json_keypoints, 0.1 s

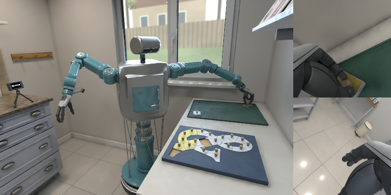R 198 -540 122, -5 0 -100, 88 -47 -5, 96, tips 15 -12 123, 21 106 124, 4 106 125. L 204 862 38, 0 0 -100, -26 -96 0, 8, tips 15 -31 125, 15 -63 125, 6 -44 74. Base. Camera 1316 -299 527, -93 24 -28, 26 96 -4
{"right": {"points": [204.2, -540.0, 242.0, 147.1, -512.3, 124.8, 249.2, -567.1, 119.5], "thumb": [15.0, -12.0, 123.1], "index": [21.2, 105.6, 124.2], "middle": [4.1, 106.3, 125.3]}, "left": {"points": [204.4, 861.3, 157.7, 200.4, 848.1, 37.7, 207.7, 875.1, 37.7], "thumb": [15.5, -30.6, 124.6], "index": [15.2, -63.3, 125.2], "middle": [6.1, -43.7, 74.1]}, "base": [0.0, 0.0, 0.000]}

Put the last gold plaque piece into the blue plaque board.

{"left": {"points": [204.3, 861.1, 154.8, 201.1, 851.4, 34.8, 206.5, 871.4, 34.8], "thumb": [15.4, -36.0, 124.6], "index": [16.1, -59.7, 125.2], "middle": [5.8, -43.3, 73.6]}, "base": [0.0, 0.1, 0.000]}
